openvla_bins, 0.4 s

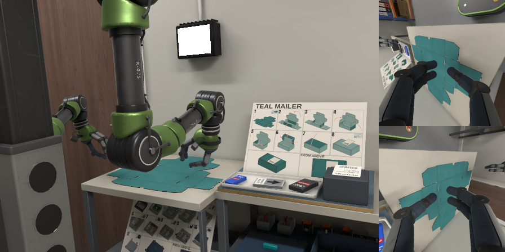R -2 120 1130, -52 65 55, -70 -70 16, 19, tips 0 -18 145, 12 18 147, -12 18 147. L -348 111 1330, 71 69 -16, -52 66 55, 19, tips 0 19 145, 12 -17 146, -12 -17 146. Base. Camera 418, -6 -99 -16

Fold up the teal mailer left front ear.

86 157 162 128 128 128 39 128 128 128 128 128 128 128 128 128 148 177 131 119 133 113 39 128 128 128 128 128 128 128 128 128 128 128 128
